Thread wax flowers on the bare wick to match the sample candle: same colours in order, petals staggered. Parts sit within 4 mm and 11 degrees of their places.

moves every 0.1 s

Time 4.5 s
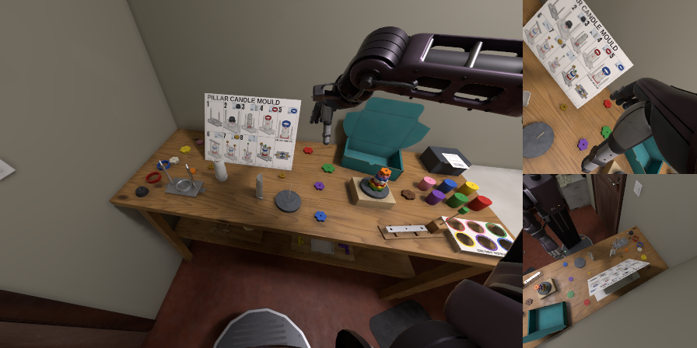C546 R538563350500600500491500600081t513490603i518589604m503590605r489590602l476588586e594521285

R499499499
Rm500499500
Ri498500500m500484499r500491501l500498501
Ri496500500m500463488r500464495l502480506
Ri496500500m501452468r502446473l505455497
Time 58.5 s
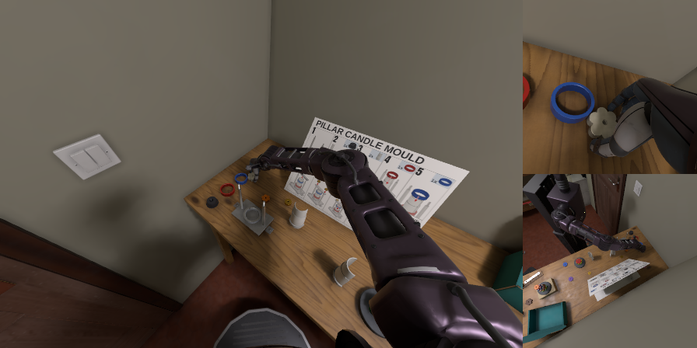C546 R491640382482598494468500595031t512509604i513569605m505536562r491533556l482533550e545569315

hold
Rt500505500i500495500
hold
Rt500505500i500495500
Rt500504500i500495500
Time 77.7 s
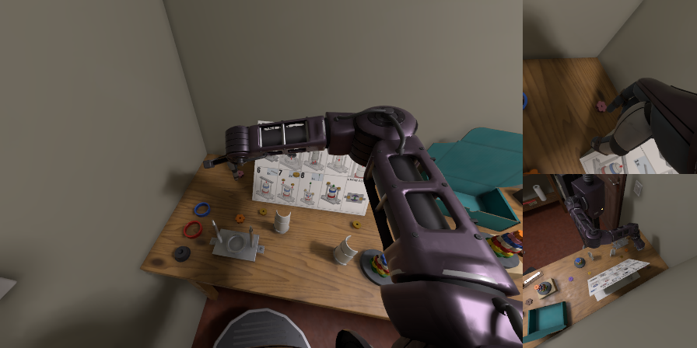C546 R478602351500600499468501595026t513512604i513566605m506536562r492534555l482533550e554545314

B517525500
B513518500
B508512500
B503506500
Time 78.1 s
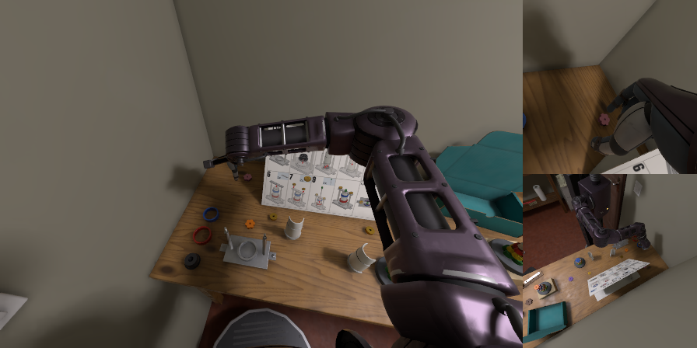C546 R478602351500600499468501595026t513512604i513566605m506536562r492534555l482533550e553545315

hold
hold
hold
hold
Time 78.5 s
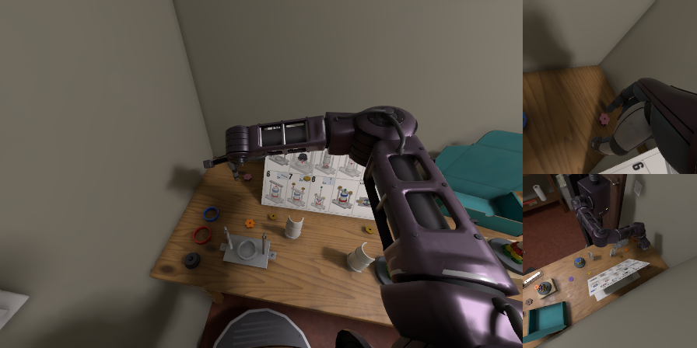C546 R478602351500600499468501595026t513512604i513566605m506536562r492534555l482533550e551545316

hold
hold
hold
R501506505501503500500
R502513512501506500500
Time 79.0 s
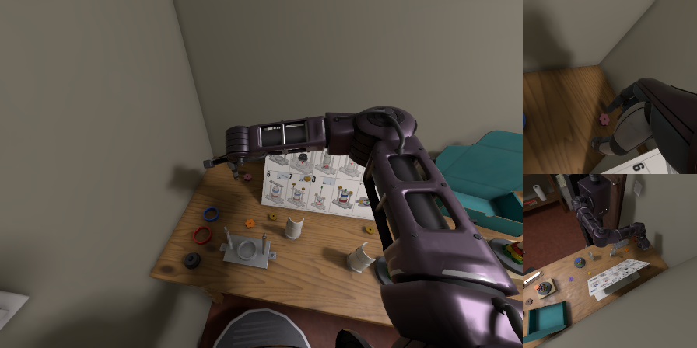C546 R478603352500600500470500595026t513512604i513566605m506536562r492534555l482533550e551546316

R504523521500509500500
R506530528500512500500
R508534531501514500500
R508535532501515500500
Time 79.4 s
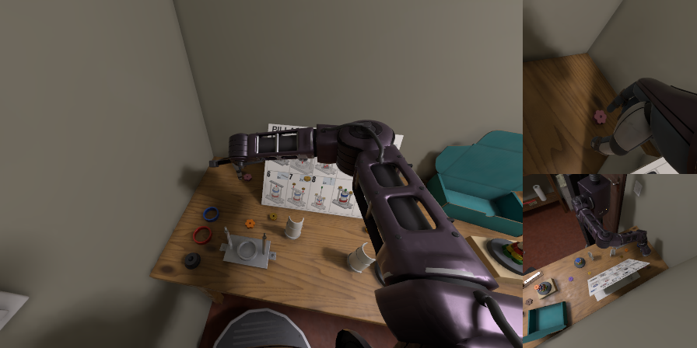C546 R481614363500600500485500599026t513512604i513566605m506536562r492534555l482533550e547553317

R508535531501515500500
R508534530501514500500
R507526524501511499500
R504518516501507500500
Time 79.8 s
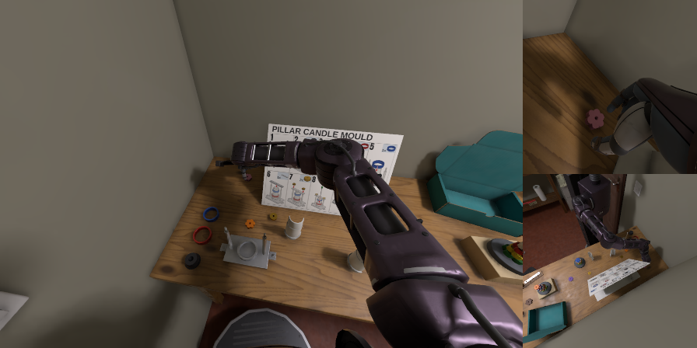C546 R485628375500600500504500600026t513512604i513566605m506536562r492534555l482533550e539563316

R502508508501504500500
R500503502
hold
hold
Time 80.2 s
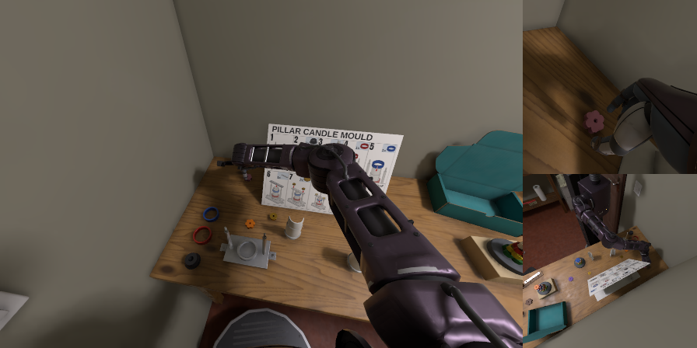C546 R485630377500600500507500600026t513512604i513566605m506536562r492534555l482533550e537565316

hold
R500503504500503500500
R500508508499506500500
R500515509499508500500
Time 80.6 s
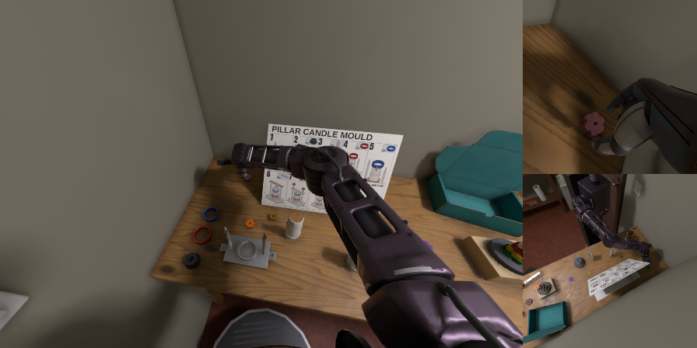C546 R485632379500600499512501599026t513512604i513566605m506536562r492534555l482533550e534566316

R500520508500509500500
R500519504
R499515501
R500508499
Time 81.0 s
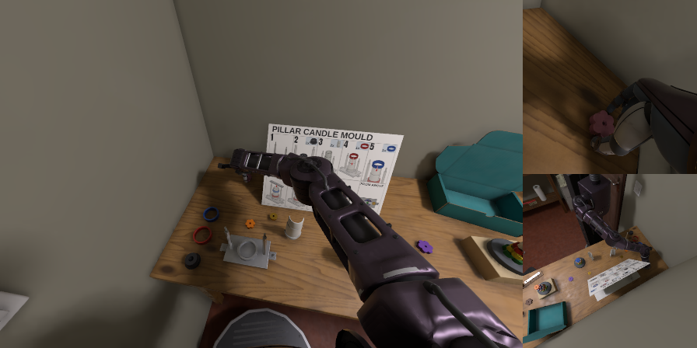C546 R485640381500600499519501598026t513512604i513566605m506536562r492534555l482533550e528572314

hold
R500500499
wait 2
Rt500505500i499495500
hold
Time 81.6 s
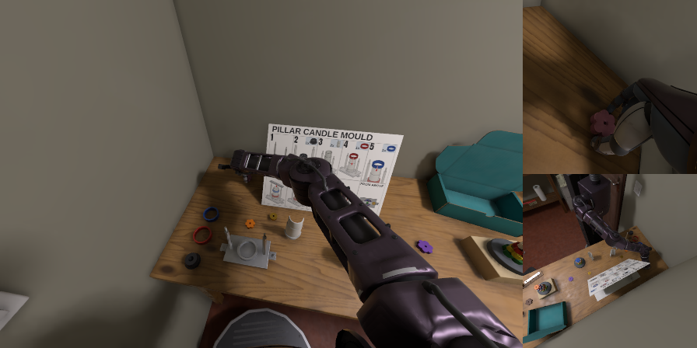C546 R486640381500600500519500598025t513513604i513565606m506536562r492534555l482533550e528572314

Rt500505500i500495500
Rt500504500i500494500
Rt500504500i500494500
Rt500501500i500498500
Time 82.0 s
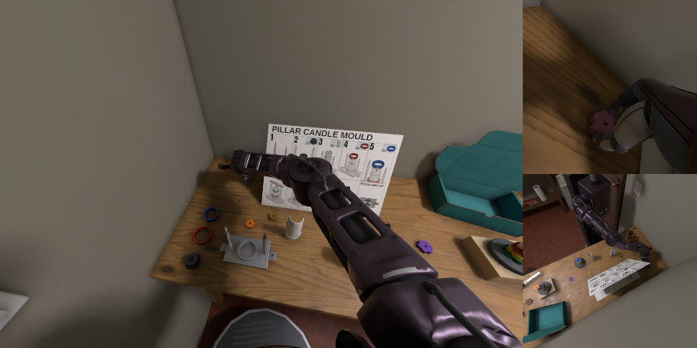C546 R485640381500600500519500598018t513517605i512560606m506536562r492534555l482533550e528572314

Rt500506499i501494498l501500499
Rt501511498i502489497m500500497r500500498l501500498
Rt501514497i502487496
Rr500500497l501500498
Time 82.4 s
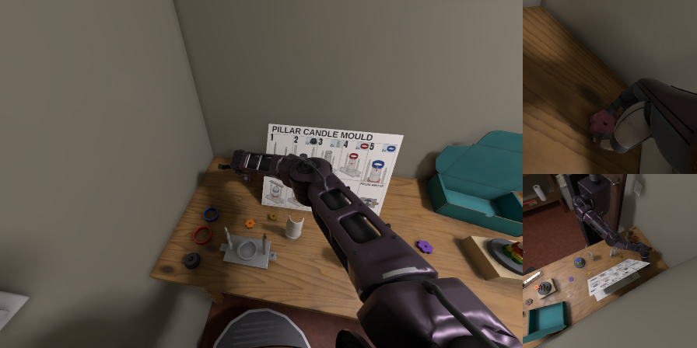C546 R486640381500600500519500598017t513518604i513558605m506536560r492534554l483533549e528572314

R499494498t501514497i501487497m500500497l501500498
R499484497500499500500r500500498
R498472491501495500500m500500497r500500498l500500498
R495462480501489500500
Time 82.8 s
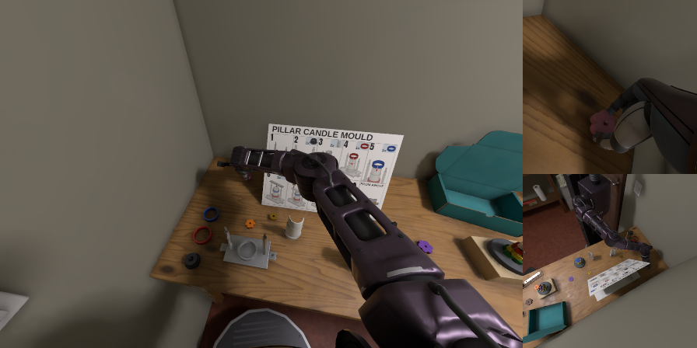C546 R485635380500600500516500599016t513518604i512558605m506536557r492534551l483533547e532568315

R495457470500486500500m500500497r500500498l500500498
R495457463499484500500
R497460459499484500500r500500498l500501498
R499461457500483500500
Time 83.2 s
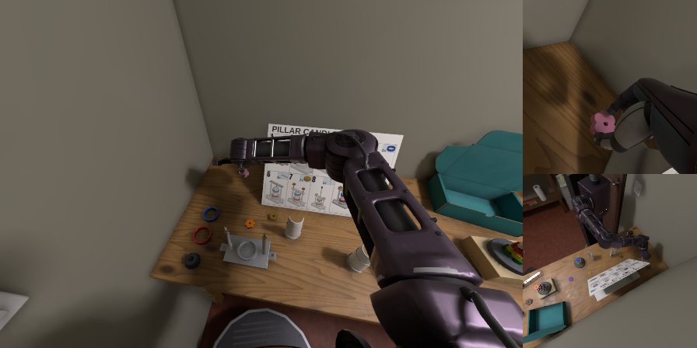C546 R483618366500600500496500600016t513518604i512558605m506536554r492533549l483533545e545556317

R501463457500484500500m500501499r500501498
R502465457499484499500
R503470461499486499500
R503477469499489500500
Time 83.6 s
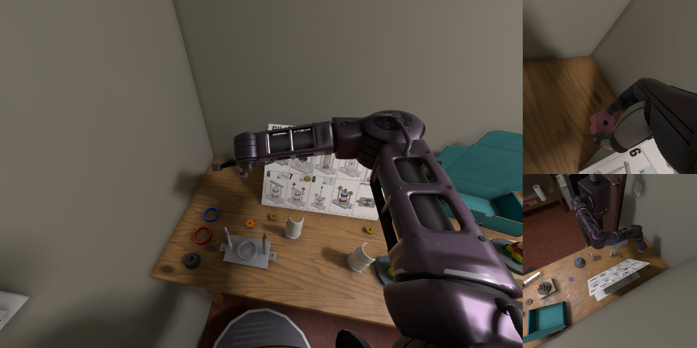C546 R485604350500600501474499597017t513518604i512558605m506537553r492534548l482534544e556546315

R502486480499493500500r499501499l500501499
hold
hold
R498499499
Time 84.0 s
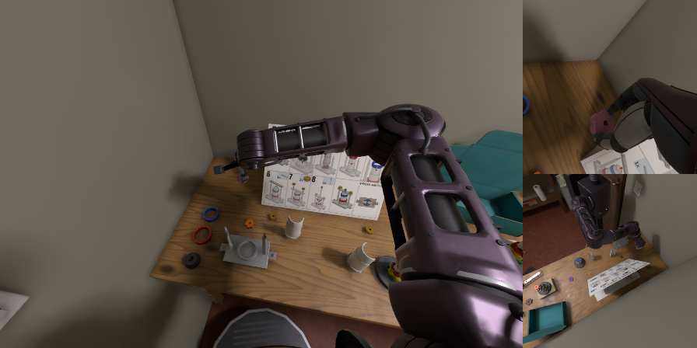C546 R485601345500600500469500595017t513518604i512558605m506537553r491535547l482535543e559543314

hold
hold
hold
B498498497
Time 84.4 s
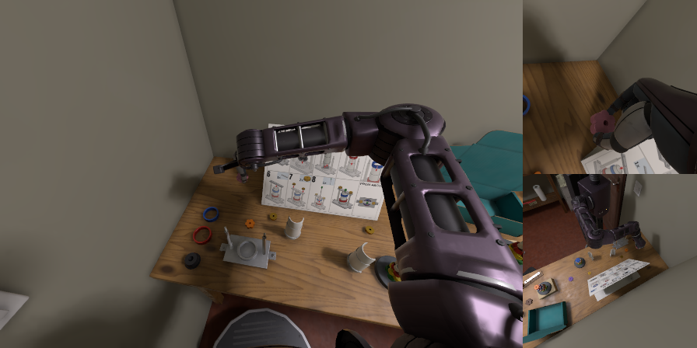C546 R485600345500600500469500595017t513518604i512558605m506537553r491535547l482535543e559543314

B492492487
B484485472
B476477457
B469471446
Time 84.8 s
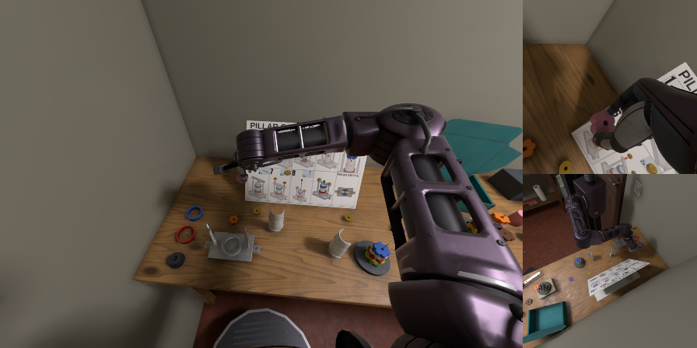C546 R486600345500600500469500595017t513518604i512558605m506537553r491535547l482535543e556543316

B464467438
B461464432
B459462428
B458463428
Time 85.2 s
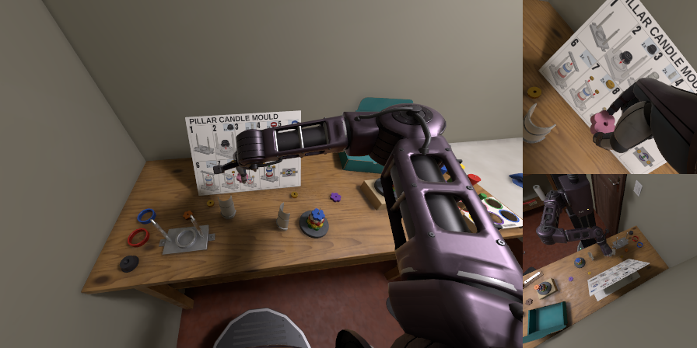C546 R485600345500600500469500595017t513518604i512558605m506537553r491535547l482535543e554543317

B460465432
B465468439
B471473448
B477478459
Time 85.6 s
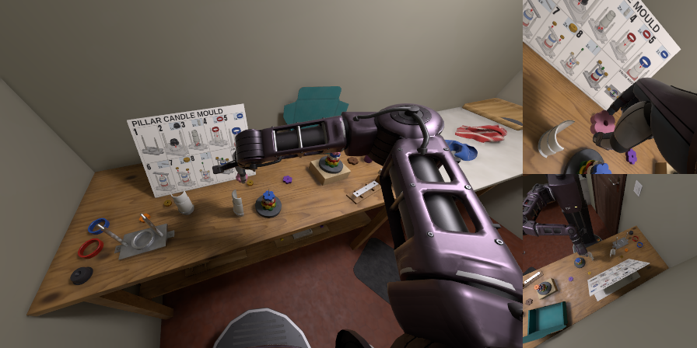C546 R485600345500600500468500595017t513518604i512558605m506537553r491535547l482535543e555543317

R498501501 B485485473
B493494488
hold
Rt500514497r500501500l500501500
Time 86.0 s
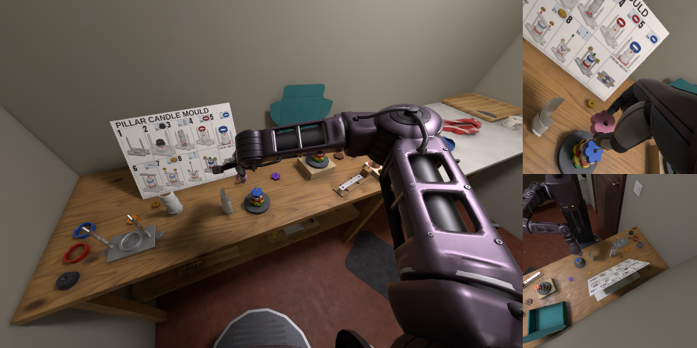C546 R485601345500600500468500595017t513518604i512558605m506537553r491535547l482535543e559543314

hold
hold
hold
hold
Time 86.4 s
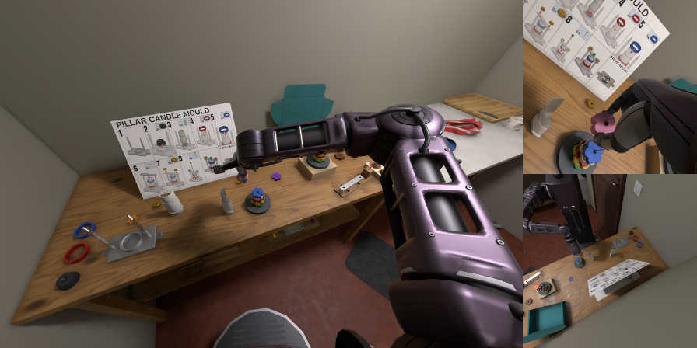C546 R485601345500600500469500595017t512519604i512558605m506537553r491536547l482536543e559543314

hold
R504504500500499500500
R512509502500498500500
R520516503500497500500
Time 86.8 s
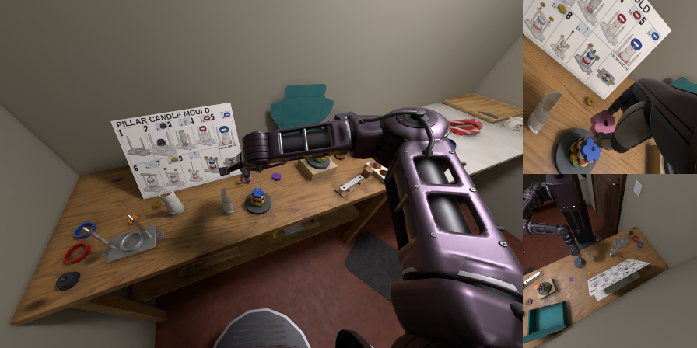C546 R489603346500600500467500594017t512519604i512558605m506537553r491536547l482536543e562545313

R524519504500496500500
R522517504500496500500
R516512503
R507506501500499499500
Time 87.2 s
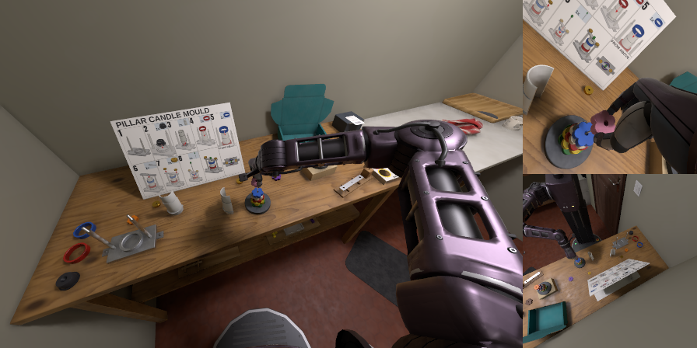C546 R497609348500600500463500593017t512519604i512558605m506537553r491536547l482536543e569549311

R501502500
hold
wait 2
R499501499
R499504498500501500500
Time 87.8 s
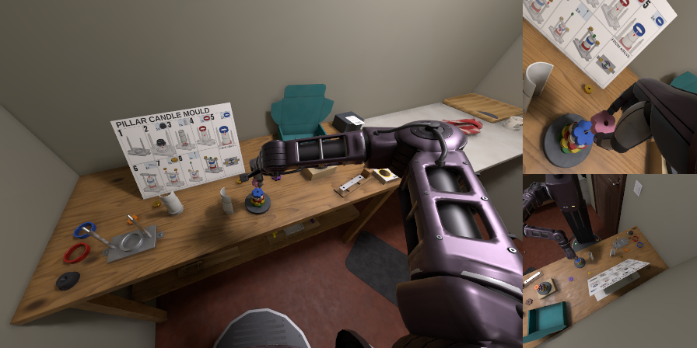C546 R497610348500600500463500593017t512519604i512558605m506537553r491536547l482536543e570549311

R499508498
R499511499
R499515499
R499518499
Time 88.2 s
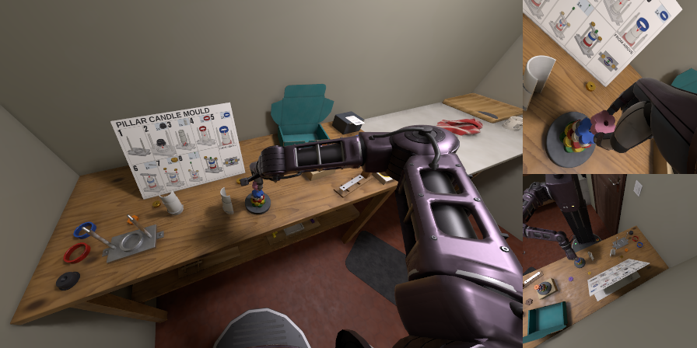C546 R497614348500600500463500593017t512519604i512558605m506537553r491536547l482536543e569552311

R499519499
R499517499
R499510499
hold
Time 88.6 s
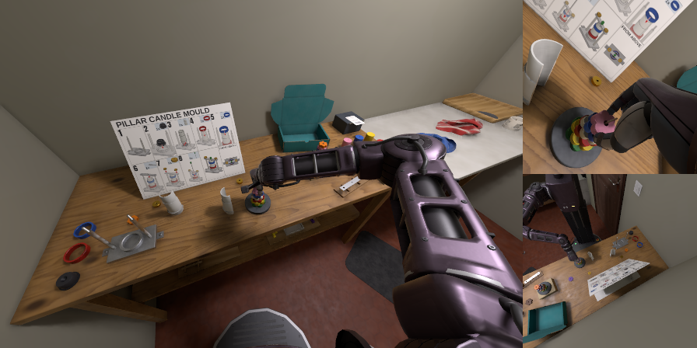C546 R497621348500600499463501593017t512519604i512558605m506537553r491536547l482536543e569556312

hold
hold
Rt501507499i501493499
Rt499500500i500499500
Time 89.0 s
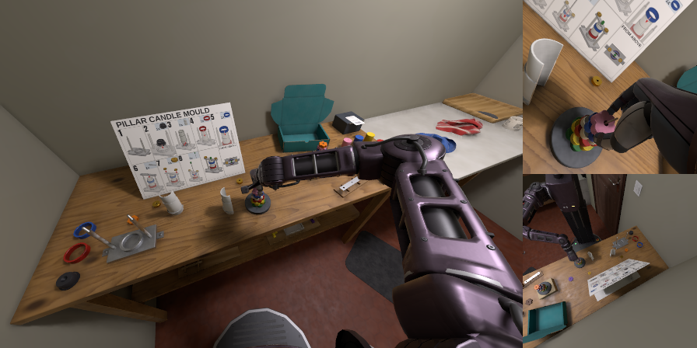C546 R497621348500600500463500593017t512519604i512558605m506537553r491536547l482536543e569556312

Rt500498500i500502500
Rt500496500i500504500
Rt500496500i500504500
hold
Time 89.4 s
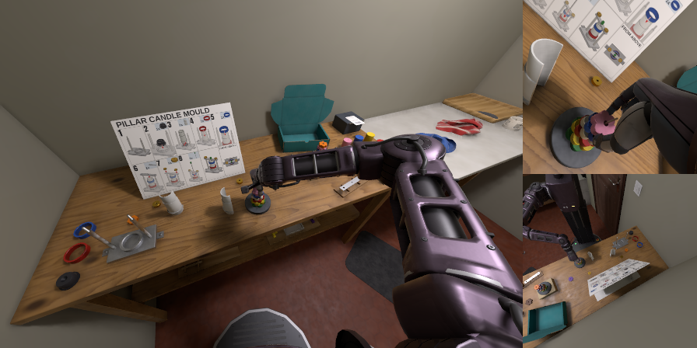C546 R497621348500600500463500593022t512515605i512562606m506537553r491536547l482536543e569556312

Rt500499500i500502500m500499504r500500503l500498502
Rt501500500m500500505r500499503l500499502
R499494499m500500505r500498506l500499504
R499483499501500500500m500500505r500499503l500499502
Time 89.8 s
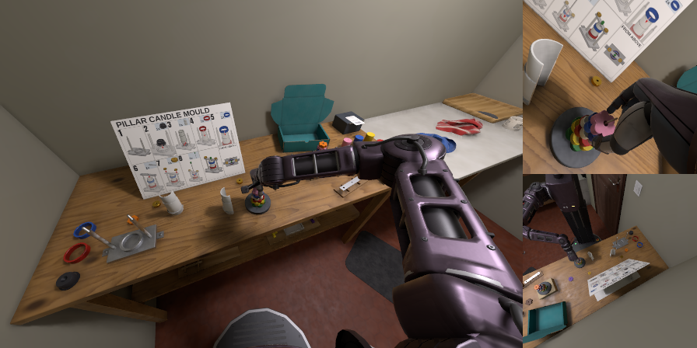C546 R497620348500600500463500593024t512514605i512564606m506537558r492535550l481534545e569556312

R498470498500498502500m500500504r500500503l501498503
R496461497499494504500r500500502l501499503
R491462494497490507500m500500502l501500503
R484470491495486509500r500500502l500500502
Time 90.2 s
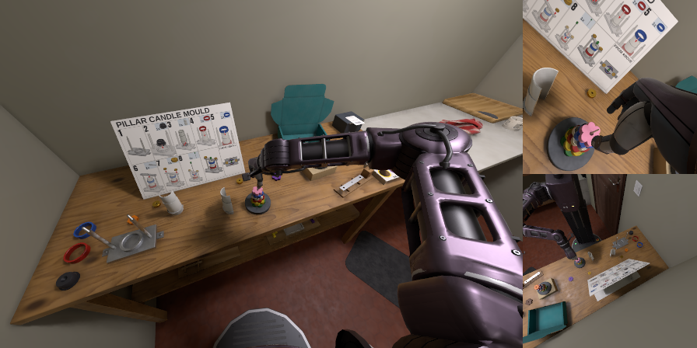C546 R495607347495600498457499590024t512514605i512564606m506537562r492534554l482533549e572549310

R480479490495486509500
R481486492496489507500r500500501
R487492494497493504500
hold
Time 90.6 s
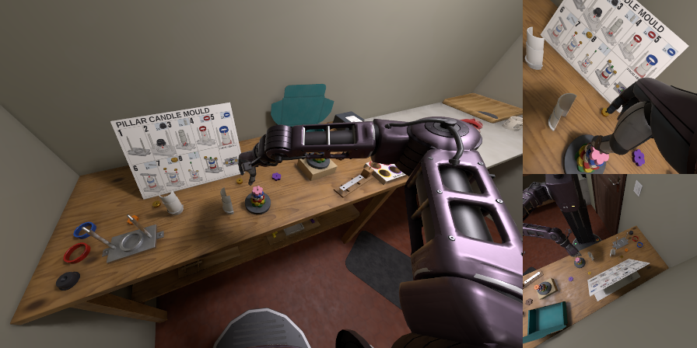C546 R488600343486599491443500582024t512514605i512564606m506537562r492534555l482533550e572547310

R498499498
hold
hold
B501500503
B505498510
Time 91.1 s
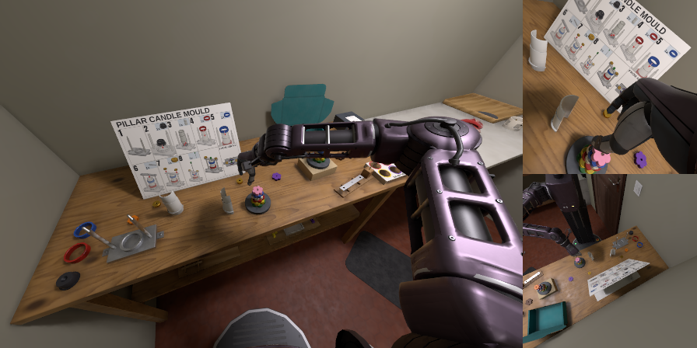C546 R488600343486598490442500582024t512514605i512564606m506537562r492534555l482533550e572547310

B511496521
B517494533
B522493544
B526491553
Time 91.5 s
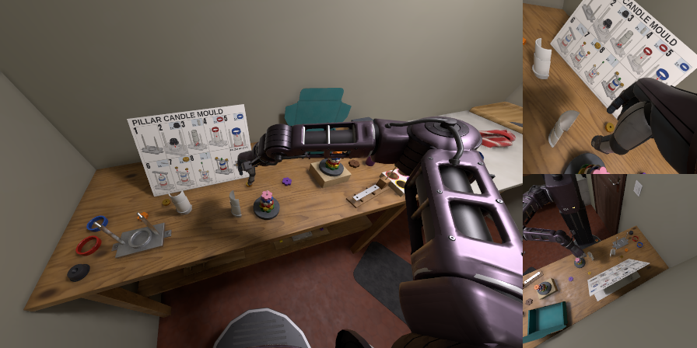C546 R488600343486598490442500582024t512514605i512564606m506537562r492534555l482533550e572547310

B530490561
B533489567
B535489572
B538488576
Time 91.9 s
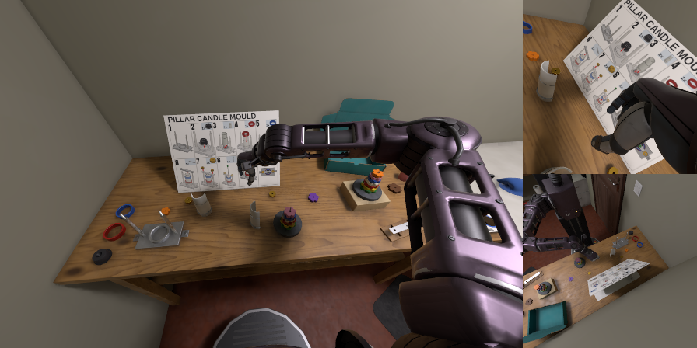C546 R488600343486598490442500582024t512514605i512564606m506537562r492534555l482533550e572547310

B538488577
B538488577
B537489576
B535489571
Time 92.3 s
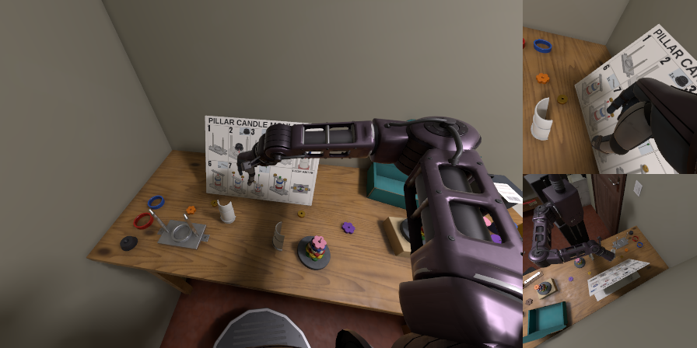C546 R488600343486598490442500582024t512514605i512564606m506537562r492534555l482533550e571547310

B533490566
B530491560
B526492552
B520493542
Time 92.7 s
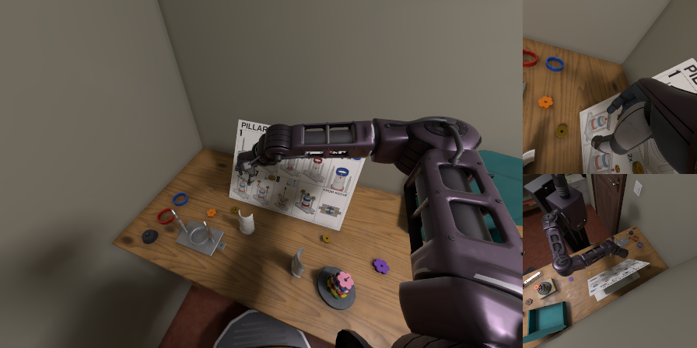C546 R488600343486598490442500582024t512514605i512564606m506537562r492534555l482533550e572547309

B515494532
B510496521
B505498509
hold
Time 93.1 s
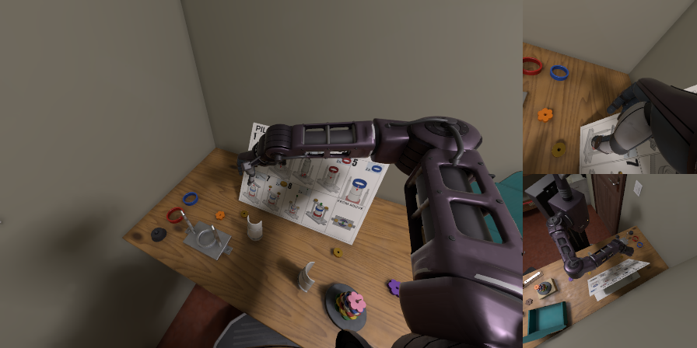C546 R488600343486598490442500582024t512514605i512564606m506537562r492534555l482533550e572547309

hold
hold
hold
R494507498500497500500
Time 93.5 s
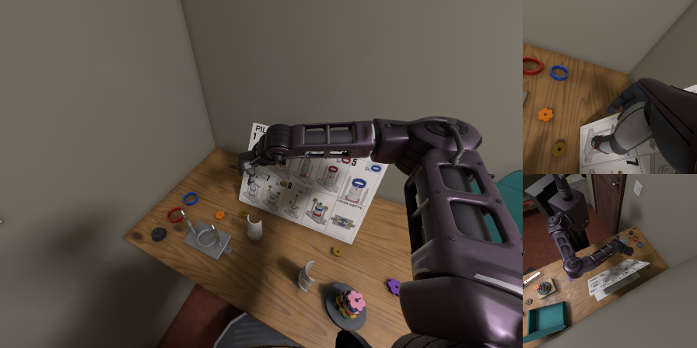C546 R488600343486598490442500582024t512514605i512564606m506537562r492534555l482533550e572547310

R488515494500493500500
R480525490500489500500
R475532488500485500500
R471537486500483500500
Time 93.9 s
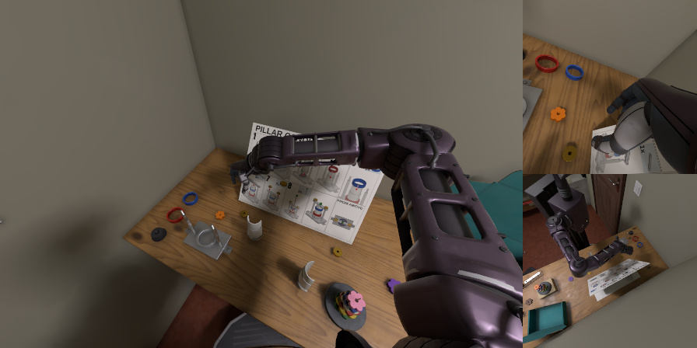C546 R481609340487598488431500573024t512514605i512564606m506537562r492534555l482533550e567552312

R470539485500483500500
R471538485500483500500
R473535486500484500500
R479527489501488500500
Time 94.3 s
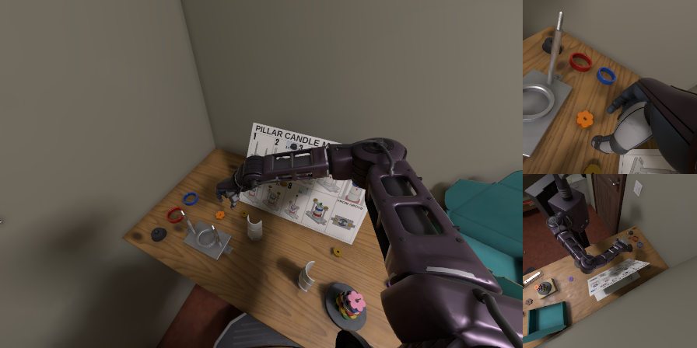C546 R470625334491598485416501554024t512514605i512564606m506537562r492534555l482533550e556561315

R485519491501491500500
R491510495
hold
hold
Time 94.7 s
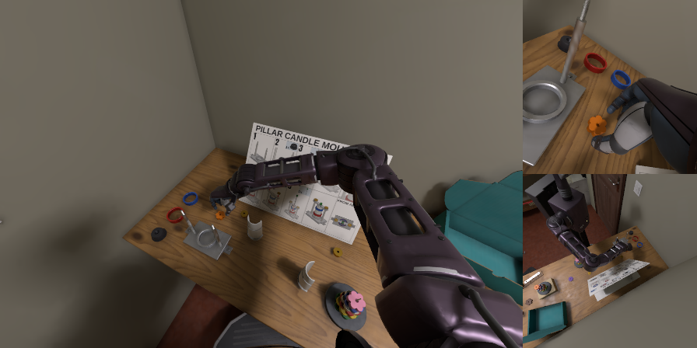C546 R466630333492599485412500547024t512514605i512564606m506537562r492534555l482533550e552565316

R500499499
hold
hold
R496504501500504500500
R493509503500508500500
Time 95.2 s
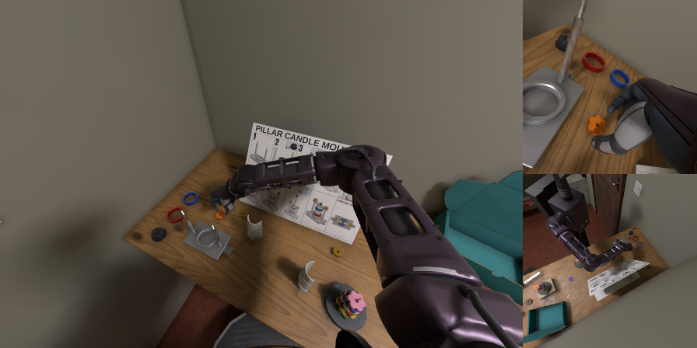C546 R465631333491599485414500550024t512514605i512564606m506537562r492534555l482533550e551565316

R492516503500512500500
R493520503500514500500
R495519501500510501500
R498515500
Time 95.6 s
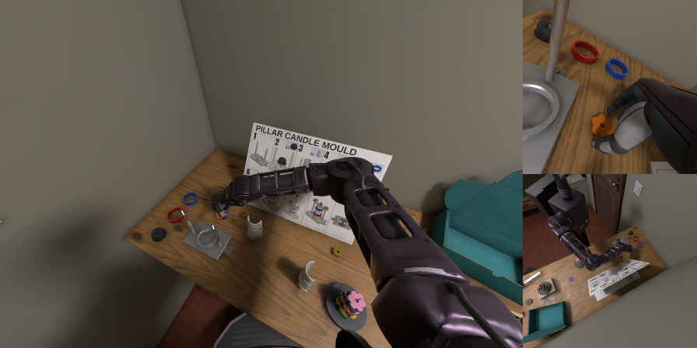C546 R463639334489598486422500563024t512514605i512564606m506537562r492534555l482533550e549572314

R499508499
R500503499
hold
R500499499500500499500
R499499499
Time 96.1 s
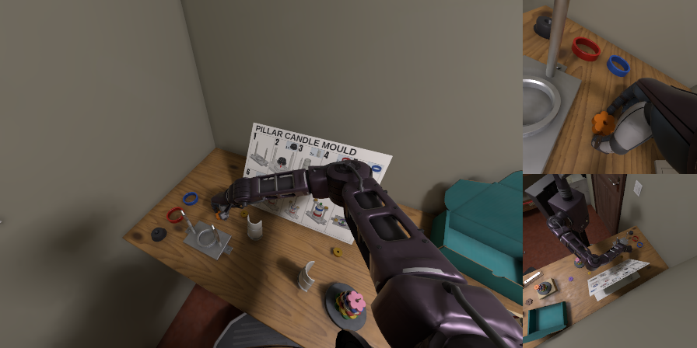C546 R463640334489598486422500563024t512514605i512564606m506537562r492534555l482533550e549574314

hold
R499500499t500505500i500494500
hold
Rt500505500i500494500
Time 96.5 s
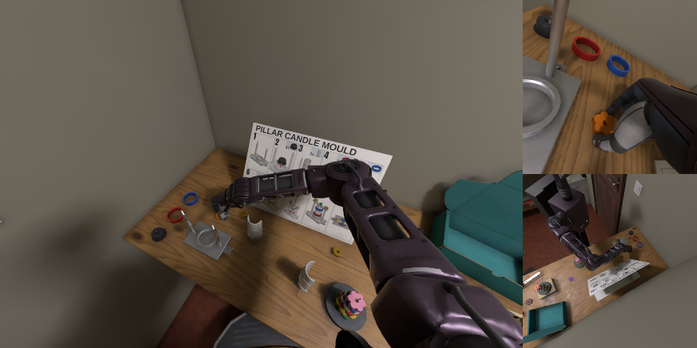C546 R463640334489598486422500563019t512517605i512560606m506537562r492534555l482533550e548574314

Rt500505500i500493500
Ri501493500
Rt500502499i501496499
Rt501508498i502491497m500500498r500500499l501500499
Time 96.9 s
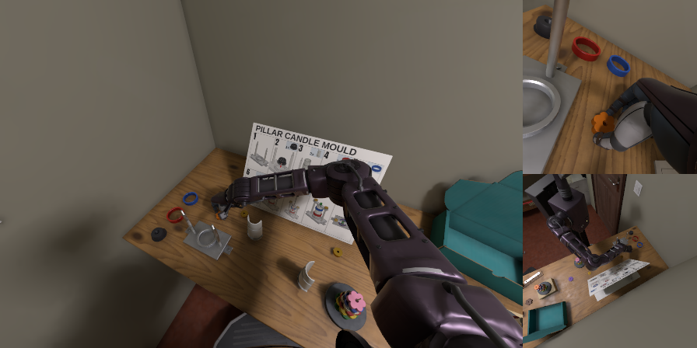C546 R463640334489598486422500563016t512518605i512557606m506537562r492534555l482533550e548574314

Rt501514497i502487496m500500497r500500497l501500498
R500495499t502515496i502487496
R500485499500501500500m500500497l501500498
R502473501500504500500m500500497r500500498l501500498
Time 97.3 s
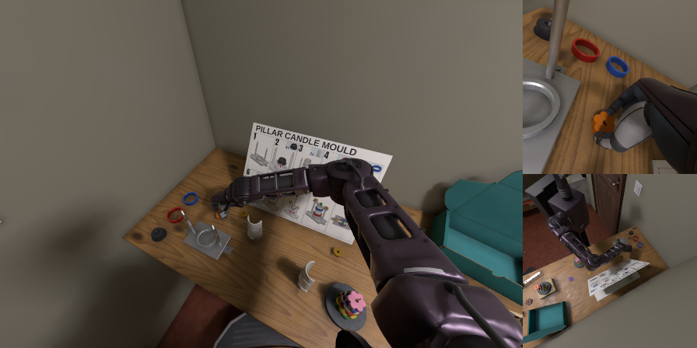C546 R463638334489598486422500563014t513520604i513556605m506537559r492534553l483533548e549572314

R507462504500509500500t501514497i502487496r500500498
R513454506500512500500m500500497r500500498l500500498e517473502
R516451506500513500500e518470501
R517451506500513500500i501487496m500500498r500500498l500500498e516469500
